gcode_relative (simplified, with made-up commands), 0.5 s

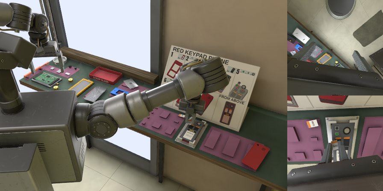R 326 -629 52, 0 0 -100, -39 -92 0, 18. L 387 -16 331, 0 0 -100, 0 100 0, 110. Base. Camera -608 -363 941, 79 -4 -61, -6 -100 -1

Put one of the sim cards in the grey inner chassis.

T1 G91 G1 X-3.8 Y-6.3 Z-7.2 A0.1 B0.0 C-8.2 S16.6
